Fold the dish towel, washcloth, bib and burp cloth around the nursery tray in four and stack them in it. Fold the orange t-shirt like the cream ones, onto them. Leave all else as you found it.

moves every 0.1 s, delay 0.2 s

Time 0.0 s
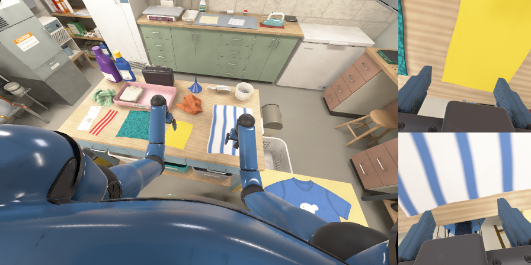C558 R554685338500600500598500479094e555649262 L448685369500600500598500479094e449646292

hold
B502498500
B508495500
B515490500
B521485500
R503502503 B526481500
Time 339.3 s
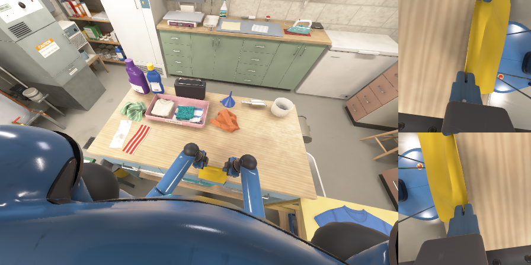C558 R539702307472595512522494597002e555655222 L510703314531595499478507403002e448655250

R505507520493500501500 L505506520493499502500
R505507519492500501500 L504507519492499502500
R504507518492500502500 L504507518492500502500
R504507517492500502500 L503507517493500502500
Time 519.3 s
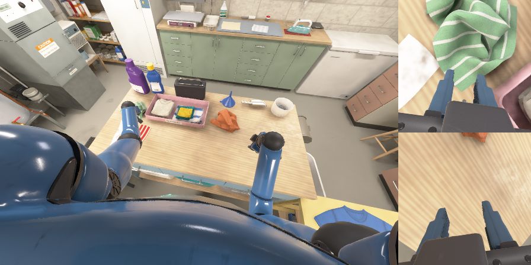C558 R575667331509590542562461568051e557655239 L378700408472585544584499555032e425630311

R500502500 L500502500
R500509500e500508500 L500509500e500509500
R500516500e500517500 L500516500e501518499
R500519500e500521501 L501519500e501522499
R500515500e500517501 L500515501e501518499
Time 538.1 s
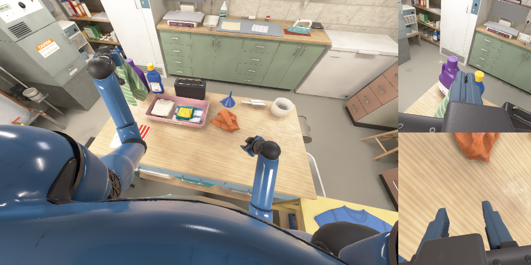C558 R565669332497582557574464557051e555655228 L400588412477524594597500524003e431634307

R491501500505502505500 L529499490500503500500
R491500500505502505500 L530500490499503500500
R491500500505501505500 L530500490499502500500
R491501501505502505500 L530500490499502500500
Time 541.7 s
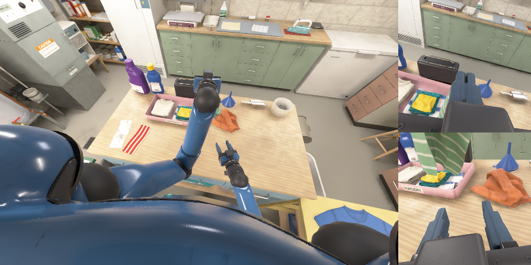C558 R532672335478526594597497524051e562650201 L509590374505531595600501494003e480642288

hold
R499500500502501501500 L507500497
R496500500503501503500 L514500494500501500500
R495500499502501503500 L517500493
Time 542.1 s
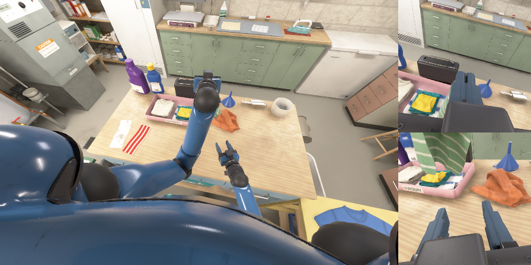C558 R532672335479525594597497523051e562650201 L510590373505531595600501494003e481642288

R496500500502501502500 L514501494499501500500
L508501497
hold
hold
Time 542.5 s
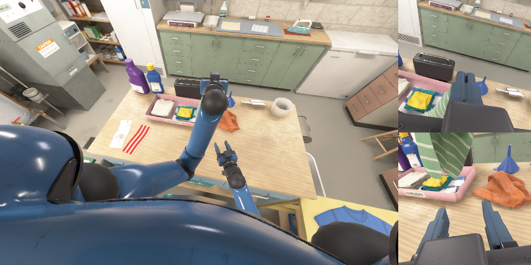C558 R530672335479522595598500522051e563650202 L515591371506532595600501493003e483641287

L499499500
hold
hold
L501499499
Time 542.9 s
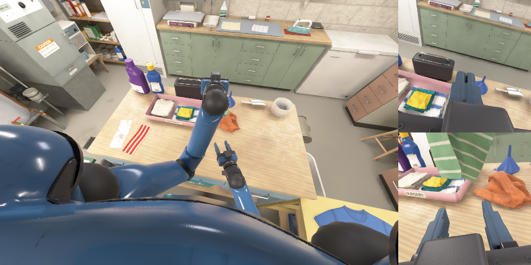C558 R530672335479522595598499522051e563650202 L515591371506532595600501493003e484641287

hold
hold
hold
hold
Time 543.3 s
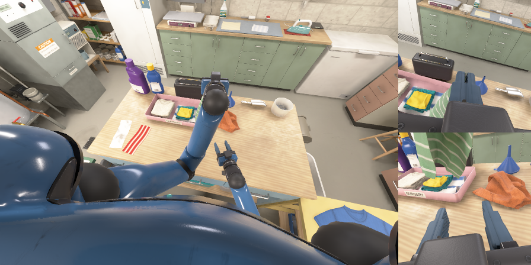C558 R530672335479522595598500522051e563650202 L516591371506532595600501493003e484641287

hold
hold
hold
hold
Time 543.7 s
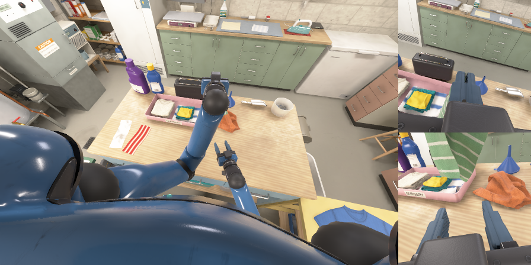C558 R530672335479522595598500522051e563650202 L516591371506532595600501493003e484641287

hold
hold
hold
hold
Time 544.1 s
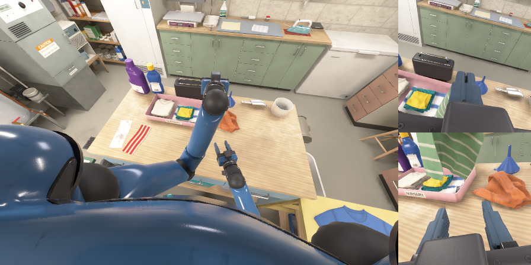C558 R530672335479522595598500522051e563650202 L516591371506532595600501493003e484641287

hold
hold
hold
hold
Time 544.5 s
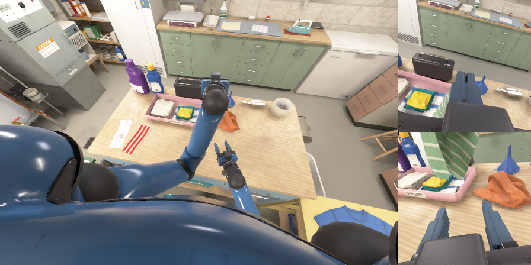C558 R530672335479522595598500522051e563650202 L516591371506532595600501493003e484641287

hold
hold
hold
hold
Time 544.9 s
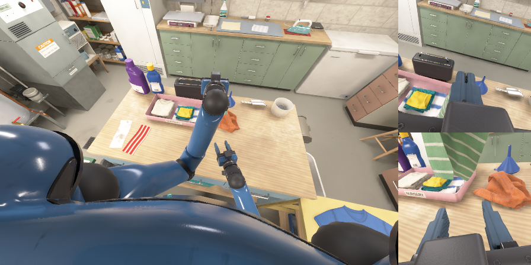C558 R530672335479522595598500522051e563650202 L516591371506532595600501493003e484641287

hold
hold
hold
hold
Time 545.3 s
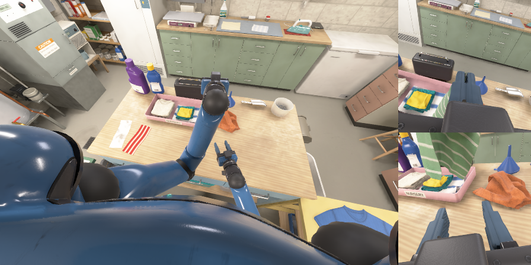C558 R530672335479522595598500522051e563650202 L516591371506532595600501493003e484641287

hold
hold
hold
hold
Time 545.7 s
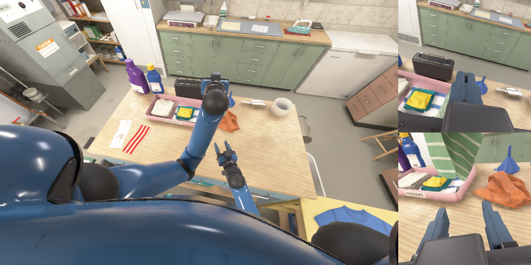C558 R530672335479522595598500522051e563650202 L516591371506532595600501493003e484641287

hold
hold
hold
hold
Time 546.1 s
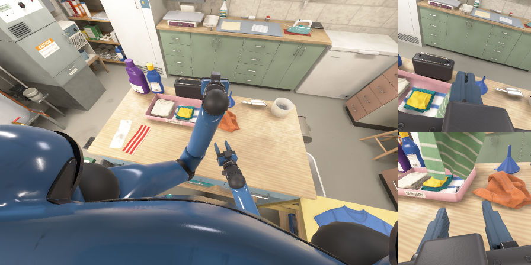C558 R530672335479522595598500522051e563650202 L516591371506532595600501493003e484641287

hold
hold
hold
hold
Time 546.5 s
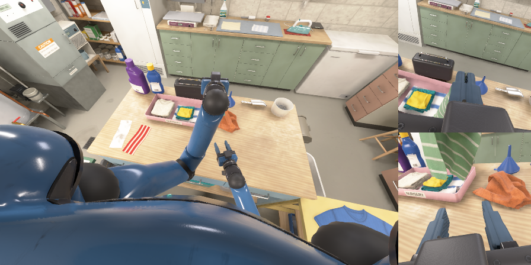C558 R530672335479522595598500522051e563650202 L516591371506532595600501493003e484641287

hold
hold
hold
hold
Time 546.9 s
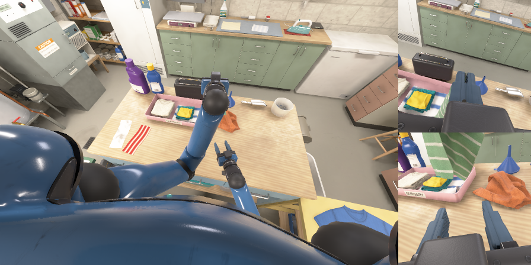C558 R530672335479522595598500522051e563650202 L516591371506532595600501493003e484641287

hold
hold
hold
hold
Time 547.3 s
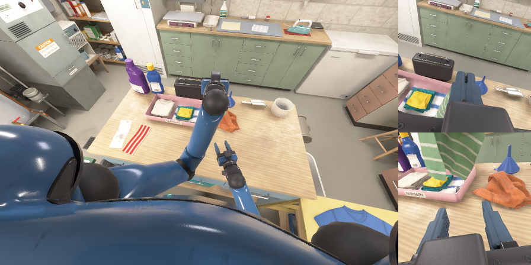C558 R530672335479522595598500522051e563650202 L516591371506532595600501493003e484641287

hold
hold
hold
hold
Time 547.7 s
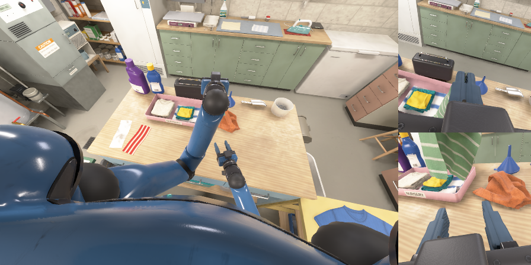C558 R530672335479522595598500522051e563650202 L516591371506532595600501493003e484641287

hold
hold
hold
hold
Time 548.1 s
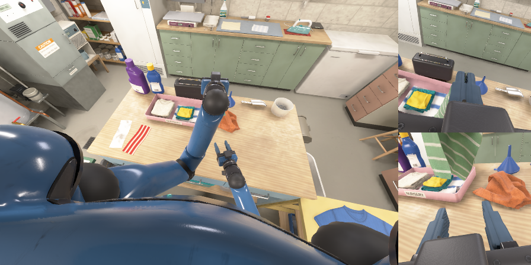C558 R530672335479522595598500522051e563650202 L516591371506532595600501493003e484641287

hold
hold
hold
hold
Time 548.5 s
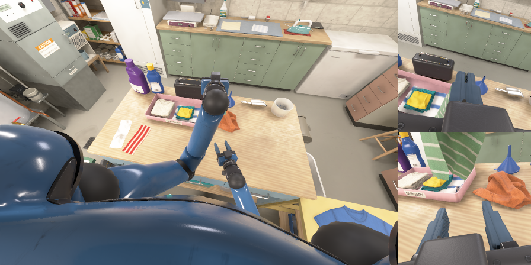C558 R530672335479522595598500522051e563650202 L516591371506532595600501493003e484641287

hold
hold
hold
hold
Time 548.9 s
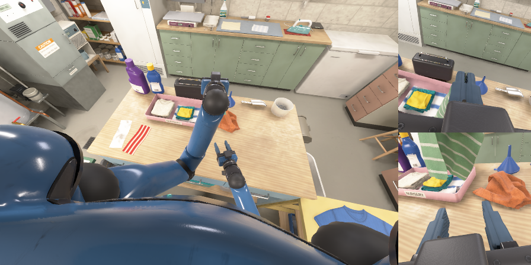C558 R530672335479522595598500522051e563650202 L516591371506532595600501493003e484641287

hold
hold
hold
hold
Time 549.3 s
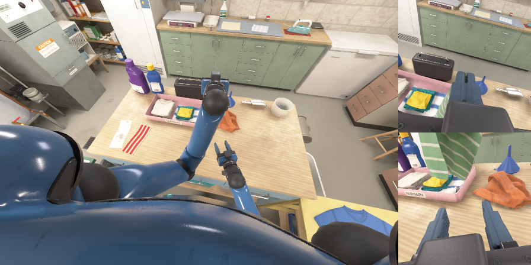C558 R530672335479522595598500522051e563650202 L516591371506532595600501493003e484641287

hold
hold
hold
hold
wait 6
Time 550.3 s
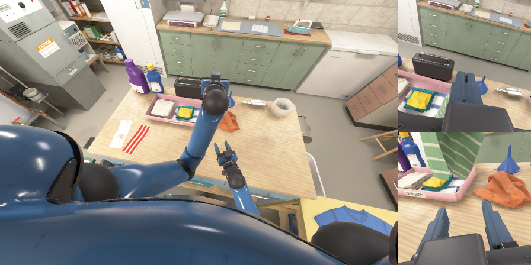C558 R530672335479522595598500522051e563650202 L516591371506532595600501493003e484641287

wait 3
R500500501500497500500
R500500503500495500500
R501499505499494500500
R500498505500493500500
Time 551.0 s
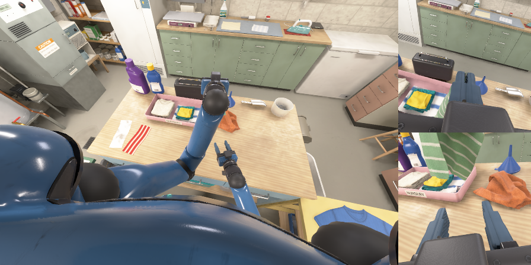C558 R530672335476522595597500525051e561650202 L516591371506532595600501493003e484641287

R500498505500492500500
R500498506500491500500
R500496507501490500500
R500496506501490500500
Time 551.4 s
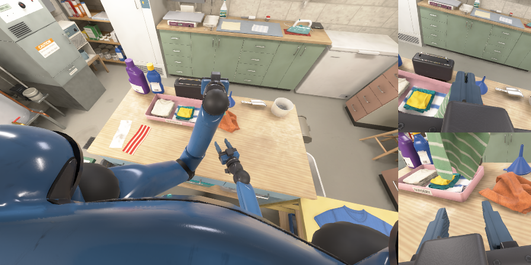C558 R530672337466523591594500535051e557652205 L516591371506532595600501493003e484641287

R500497506500490500500
R501498507500490500500
R501497507500490500500
R501498507500489500500
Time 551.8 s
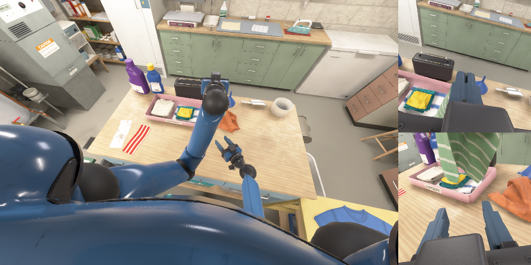C558 R530671340452522585587500549051e554653212 L516591371506532595600501493003e484641287

R501498506500490500500
R501498506500490500500
R500498506500490500500
R501498506500491500500
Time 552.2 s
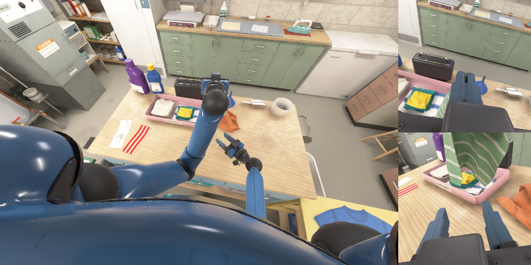C558 R531669344438521575577500564051e554655221 L516591371506532595600501493003e484641287

R501498505499492500500
R501498504500493500500
R501498503500494500500
R501498503500495500500
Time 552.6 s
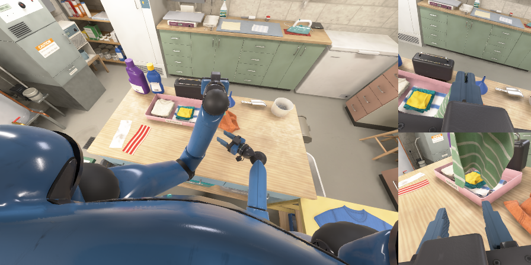C558 R531669346429522567569500572051e555655229 L516591371506532595600501493003e484641287

R500499502500497500500
hold
hold
hold
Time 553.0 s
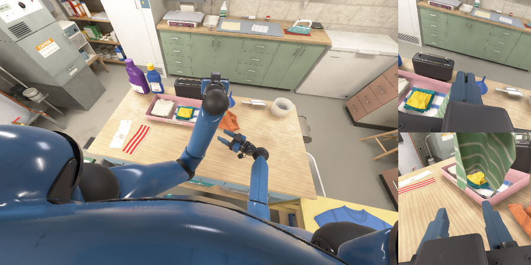C558 R532668347425521563564500576051e556655232 L516591371506532595600501493003e484641287

hold
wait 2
R499499502500498500500
R500499504501497501500
R500500506501496502500
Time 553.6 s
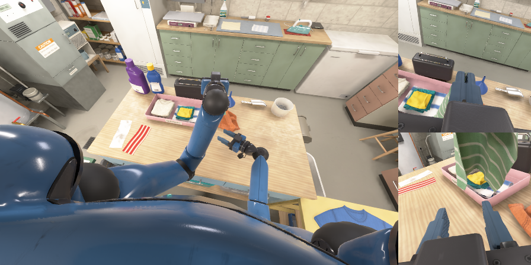C558 R531668347425521562563500577051e556655233 L516591371506532595600501493003e484641287

R499500506501495502497
R499499507501495502500
R498499507501495503500
R497499508502495503500
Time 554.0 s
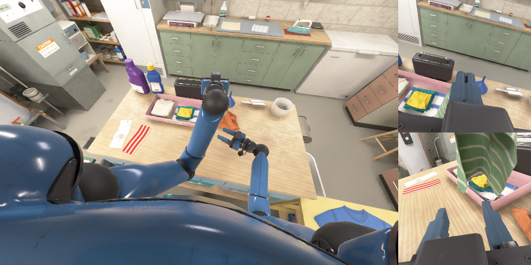C558 R531668351419517556557501582051e558655239 L516591371506532595600501493003e484641287

R496499508502494503497
R494500508502494503500
R493500507502494503500
R492499507502493503500
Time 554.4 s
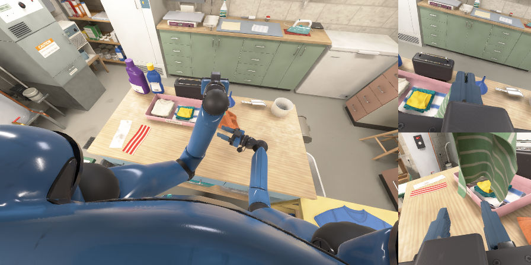C558 R529668354414511549550501587047e560653247 L516591371506532595600501493003e484641287

R492499507502493503500
R491499507502493503500
R491499506502493503497
R490499505501494503500
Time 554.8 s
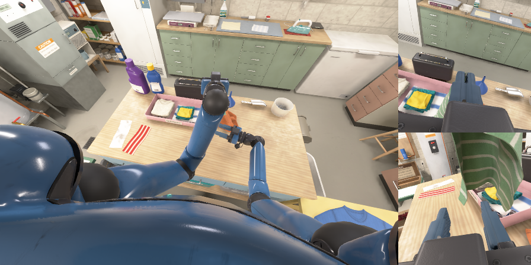C558 R525668357408505540540500592047e561651256 L516591371506532595600501493003e484641287

R489499505501495503500
R488499505501497501496
R488500505
R486500505
